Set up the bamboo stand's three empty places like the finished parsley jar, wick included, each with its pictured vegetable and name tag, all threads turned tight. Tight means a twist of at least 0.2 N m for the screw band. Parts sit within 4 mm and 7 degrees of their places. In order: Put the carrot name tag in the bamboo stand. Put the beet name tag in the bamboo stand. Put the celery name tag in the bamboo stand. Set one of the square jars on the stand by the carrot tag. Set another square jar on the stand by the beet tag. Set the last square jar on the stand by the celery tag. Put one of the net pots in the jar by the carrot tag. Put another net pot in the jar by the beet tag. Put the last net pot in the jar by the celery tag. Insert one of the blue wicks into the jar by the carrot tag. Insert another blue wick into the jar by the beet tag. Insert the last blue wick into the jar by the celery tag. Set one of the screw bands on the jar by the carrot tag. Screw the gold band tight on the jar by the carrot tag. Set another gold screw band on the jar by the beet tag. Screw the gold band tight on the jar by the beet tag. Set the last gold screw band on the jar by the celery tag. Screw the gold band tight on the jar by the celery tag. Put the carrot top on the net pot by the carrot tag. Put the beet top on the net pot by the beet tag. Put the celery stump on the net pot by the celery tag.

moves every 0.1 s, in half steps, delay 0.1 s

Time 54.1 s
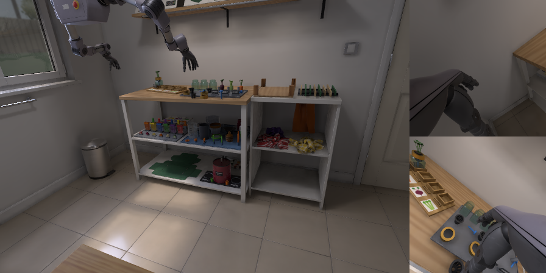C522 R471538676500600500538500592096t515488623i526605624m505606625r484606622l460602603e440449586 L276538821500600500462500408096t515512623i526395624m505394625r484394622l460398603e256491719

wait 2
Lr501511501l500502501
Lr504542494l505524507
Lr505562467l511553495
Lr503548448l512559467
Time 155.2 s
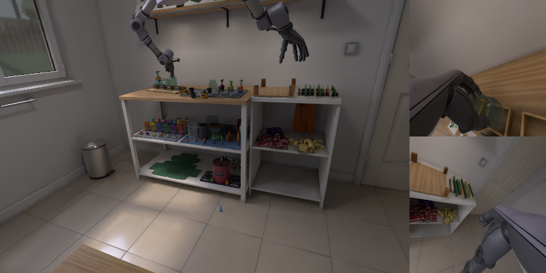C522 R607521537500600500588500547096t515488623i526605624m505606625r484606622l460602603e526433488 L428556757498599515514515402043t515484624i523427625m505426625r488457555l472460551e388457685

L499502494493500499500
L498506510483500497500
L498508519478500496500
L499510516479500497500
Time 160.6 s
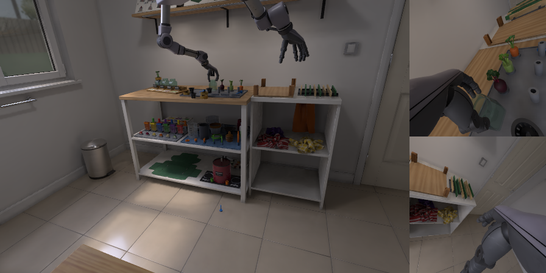C522 R607521537500600500588500547096t515488623i526605624m505606625r484606622l460602603e526433488 L517565718500600500416499446050t515487624i523421625m505422626r489459566l473462559e437488660

Lt500502500i500505500m500505500
Li500505500m500501500
Li500505500
Lt500495500i500502500m500503499
Lt501486499i500505499m500507498r500500498l500500498
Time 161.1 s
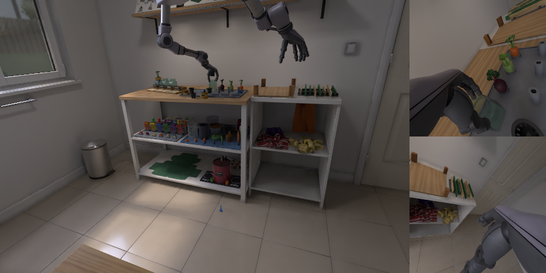C522 R607521537500600500588500547096t515488623i526605624m505606625r484606622l460602603e526433488 L517565719500600500416500446048t515489624i523427626m505425626r489459566l473462559e437488660

Lt502478497i499509498m500511497r500500497
Lt502476496i499512497m500511497r500500497l500500497
Lt502476495i499513497m500513496r500500497
Lr500500497l500500498
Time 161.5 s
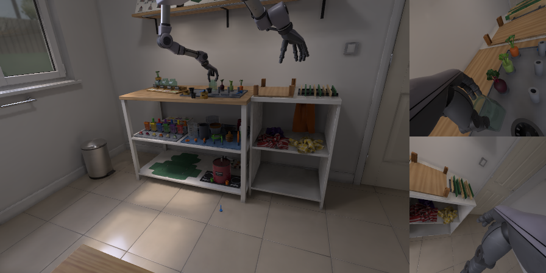C522 R607521537500600500588500547096t515488623i526605624m505606625r484606622l460602603e526432488 L517565718500600500416500446044t515486624i523428625m505427625r489459563l473462557e437488660

L500498500r500500497l500500498
L496484502500498500500r500499497l500500498
L493472504500496500500
L479470508498488501500r500499497l500499498
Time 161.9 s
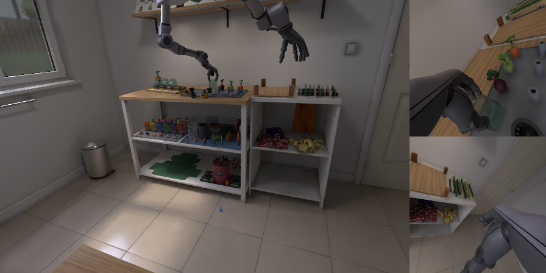C522 R607521537500600500588500547096t515488623i526605624m505606625r484606622l460602603e526432488 L516563719500600500416500446043t515486624i523428625m505427625r488459559l473462554e435487660

L463476514499480503500
L435480526497466504500
L413482535497454504500r500499499l500499499
L392482543496444504500
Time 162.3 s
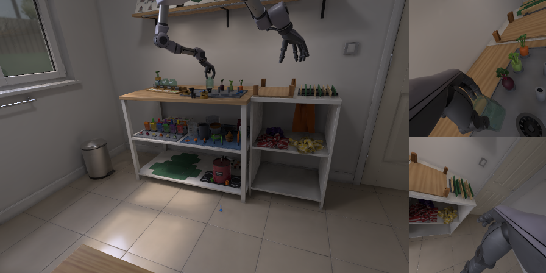C522 R607521537500600500588500547096t515488623i526605624m505606625r484606622l460602603e526432488 L509559721498600499424498435043t515486624i523428625m505427625r488458556l473461552e429486660

L380480547495438507500
L378480551494436505500l500499499
L374480552494434505500
L375484550493434504500
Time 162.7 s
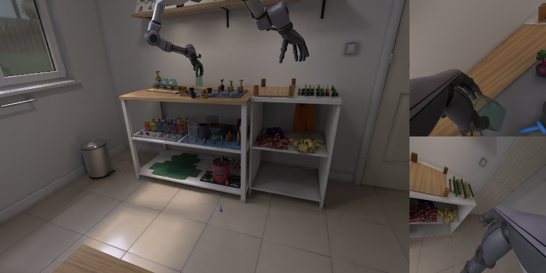C522 R607521537500600500588500547096t515488623i526605624m505606625r484606622l460602603e526432488 L482554732497600493464492407043t515486624i523428625m505427625r488457556l472460551e408477670

L375486550493434504500
L379492548493438504500
L388496545495442503500
L414502534496456500500
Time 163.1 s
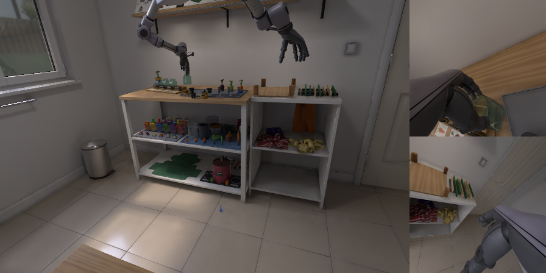C522 R607521537500600500588500547096t515488623i526605624m505606625r484606622l460602603e526432488 L457552742500599487508487401043t515486624i523428625m505427625r488457556l472460551e395465684

L440506524496470500500
L472506512498484501500
hold
hold
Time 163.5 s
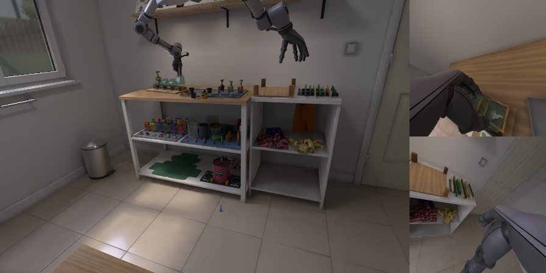C522 R607521537500600500588500547096t515488623i526605624m505606625r484606622l460602603e526432488 L446553746503599485527485405043t515486624i523428625m505427625r488457556l472460551e392460689

hold
hold
hold
hold
L498506501t501476495
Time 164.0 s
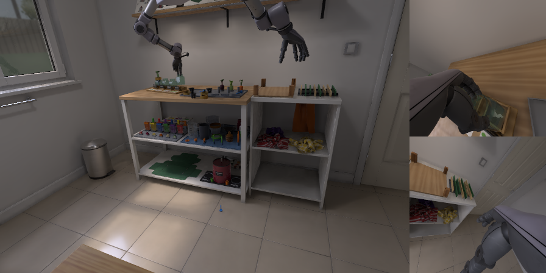C522 R607521537500600500588500547096t515488623i526605624m505606625r484606622l460602603e526432488 L446553746503599485527485405043t515486624i523428625m505427625r488457556l472460551e393461689

L498514501
L498520501
L499520503500502500500
L498512510
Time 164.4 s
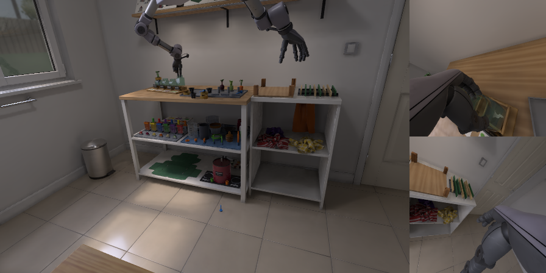C522 R607521537500600500588500547096t515488623i526605624m505606625r484606622l460602603e526433488 L446556746503599485527485405043t514486624i523428625m505427625r488457556l472460551e394462687

L499504516501500502500
L499502507508498503500
L502504490517498503500
L502508481521500503500
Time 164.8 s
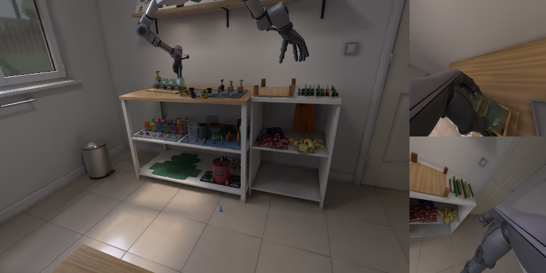C522 R607521537500600500588500547096t515488623i526605624m505606625r484606622l460602603e526433488 L446557748502599488527488405043t514486624i523428625m505427625r488457556l472460551e396464687

L502508481523500502500
L499510485514500502500
L496516488
L501522497
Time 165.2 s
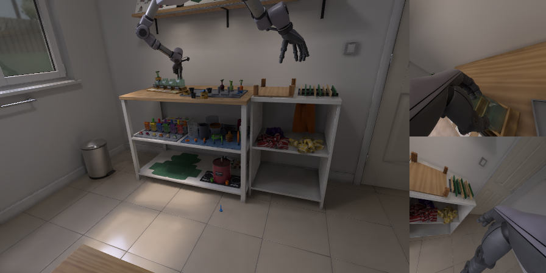C522 R607521537500600500588500547096t515488623i526605624m505606625r484606622l460602603e526433488 L446559745500600500528500404043t515486624i523428625m505428625r488457556l472460551e397468678

L501528497
L500520500
hold
hold
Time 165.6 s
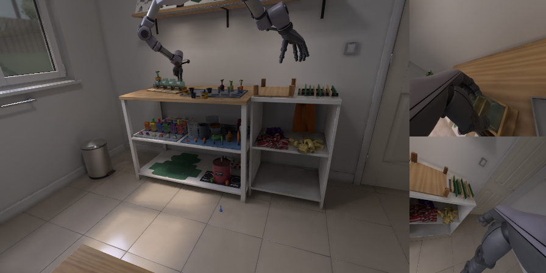C522 R607521537500600500588500547096t515488623i526605624m505606625r484606622l460602603e526433488 L446563745500600500528500404043t515486624i523428625m505428625r488457556l472460551e400471676

L499500498
Lt501481497i499509498m500509498
Lt500494500i500503500m500503500
L500498500t500501500i500499500m500500499
Lm500500499
Lm500499500
Lt499500500i500499500m500499500
L500496500t500503500i500497500m500497500
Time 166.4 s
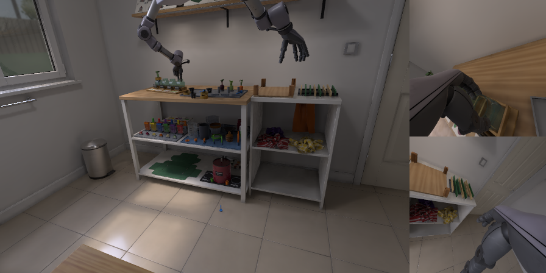C522 R607521537500600500588500547096t515488623i526605624m505606625r484606622l460602603e526432488 L446563744500600500528500404048t515489624i523426625m505426625r488457556l472460551e400471676

L500482500t500506500i501491500m500492500r500501503l500501502
L500468500i501490500m500491500r500501505l500501504
L503462496500498500500t500502500r500501505l500501504
L508466489500496500500t500498500i500498500m500498500r500501505l500501505
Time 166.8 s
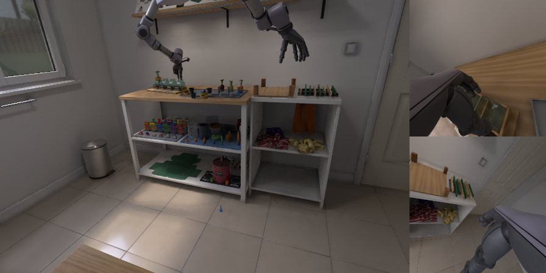C522 R607521537500600500588500547096t515488623i526605624m505606625r484606622l460602603e526432488 L446559744500600500528500404061t515494624i524417626m505417625r488458560l473461554e398469677

L522478473500490500500t500501500i500497500m500496500r500501505l500501504
L536488455500484500500t500501500r500501504l500501503
L550498439500480500500l500501502
L552506435498476501500i500499500
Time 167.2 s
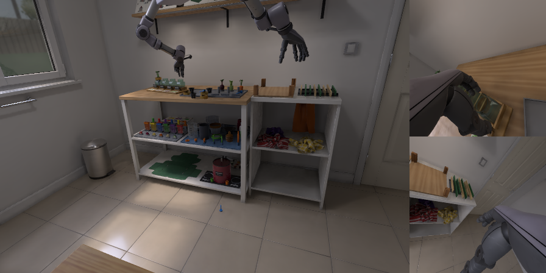C522 R607521537500600500588500547096t515488623i526605624m505606625r484606622l460602603e526433488 L452554738500600501536500407065t515494624i524414626m505413625r489460565l473462559e399470672

L554524434498476501500
L551542441500478500500
L550556439500478500500
L551560436500478500500
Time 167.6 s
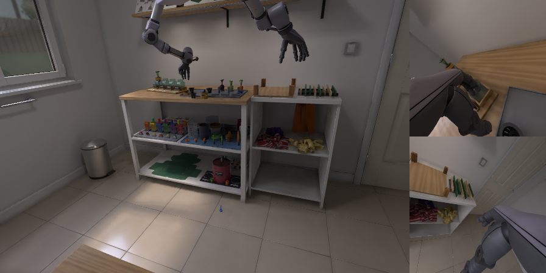C522 R607521537500600500588500547096t515488623i526605624m505606625r484606622l460602603e526433488 L462560725500600500551500414066t515494624i524413626m505413625r489460566l473463559e413480658

L542550450498482501500
L529534465498488501500
L514518484500494500500
L504506494
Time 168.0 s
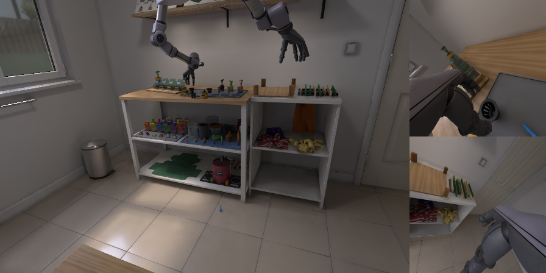C522 R607521537500600500588500547096t515488623i526605624m505606625r484606622l460602603e526433488 L470569715499600500560500420066t515494624i524413626m505413625r489460566l473463559e428484650

hold
hold
hold
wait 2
L500520500500498500500t500496500i500503500m500503500
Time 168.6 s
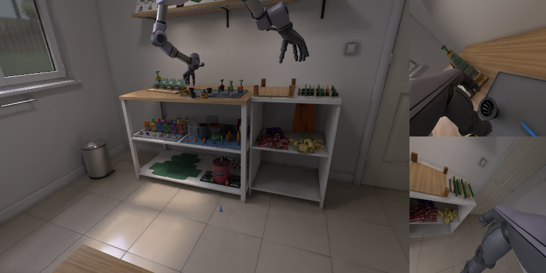C522 R607521537500600500588500547096t515488623i526605624m505606625r484606622l460602603e526432488 L471570715500600500561500420066t515494624i524413626m505413625r489460566l473463559e429485650

L500542500t500494500i500504500m500505500
L500552500i500504500m500505500
L500546500t500495500i500505500m500505500
L500528500t500496500i500505500m500505500
